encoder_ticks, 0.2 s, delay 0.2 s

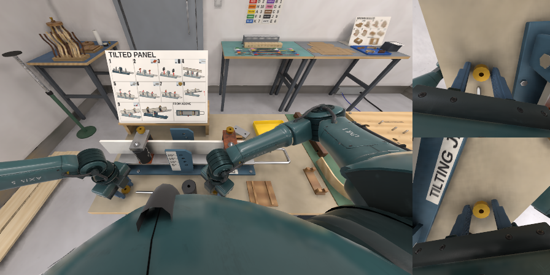R joints 67 36 -106 124 -122 77 -25, 289 -105 12, 0 0 -100, -87 -48 -1, 40. L joints 87 51 -123 112 -107 58 -54, 381 233 12, 1 0 -100, 86 -51 1, 40. Torso joints 427. Base. Head -15 49. Camera 105 -20 552, 64 -17 -75, -26 -97 0
2814,2461,846,3454,657,2926,1758,40,3039,2624,654,3319,833,2712,1432,40,427,0,0,2048,1878,2603

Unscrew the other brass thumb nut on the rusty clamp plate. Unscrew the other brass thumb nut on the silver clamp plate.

2841,2471,876,3491,697,2961,1798,40,3081,2635,646,3345,858,2728,1425,40,427,0,0,2048,1879,2602
